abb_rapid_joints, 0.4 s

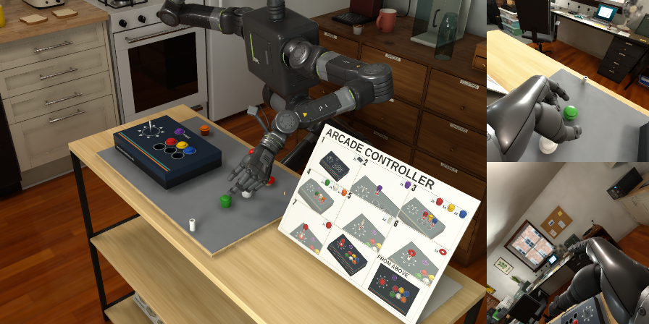R joints 94 52 -25 133 -116 70 -52, 395 -113 469, 34 94 -3, 93 -33 16, 96, tips 15 -12 123, 21 106 124, 4 106 125, -13 107 122, -28 104 102. L joints 46 100 -50 104 51 -32 115, 509 564 71, 64 -32 -70, -45 -89 0, 34, tips 15 -13 124, 15 -81 125, 7 -44 74, -10 -40 66, -21 -39 60. Torso joints 200. Camera 1039 1645 909, -39 -75 -54, -89 46 0
T_ROB_R: MoveAbsJ [94.1,52.0,-24.8,132.7,-115.9,70.0,-52.5], vmax, fine, tool0;
T_ROB_R: g_MoveTo 96.0;
T_ROB_R: Set_thumb [14.9,-12.0,123.1];
T_ROB_R: Set_index [21.1,105.6,124.2];
T_ROB_R: Set_middle [4.0,106.3,125.3];
T_ROB_R: Set_ring [-12.5,106.7,121.6];
T_ROB_R: Set_little [-28.1,104.4,102.2];
T_ROB_L: MoveAbsJ [45.8,100.2,-49.9,104.1,50.6,-31.9,114.7], vmax, fine, tool0;
T_ROB_L: g_MoveTo 34.1;
T_ROB_L: Set_thumb [15.0,-13.0,124.4];
T_ROB_L: Set_index [15.1,-80.6,125.4];
T_ROB_L: Set_middle [6.6,-43.6,74.0];
T_ROB_L: Set_ring [-9.8,-40.4,65.7];
T_ROB_L: Set_little [-21.4,-38.8,59.5];
Set_torso [200.1];

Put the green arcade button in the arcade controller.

T_ROB_R: MoveAbsJ [94.1,51.9,-24.9,132.6,-116.0,70.0,-52.5], vmax, fine, tool0;
T_ROB_L: MoveAbsJ [45.3,97.4,-50.2,101.7,48.7,-32.3,114.8], vmax, fine, tool0;
T_ROB_L: g_MoveTo 27.2;
T_ROB_L: Set_thumb [15.0,-18.0,124.4];
T_ROB_L: Set_index [15.1,-75.6,125.4];
T_ROB_L: Set_middle [6.6,-43.7,74.1];
T_ROB_L: Set_ring [-9.8,-40.3,64.8];
T_ROB_L: Set_little [-21.2,-38.8,59.6];
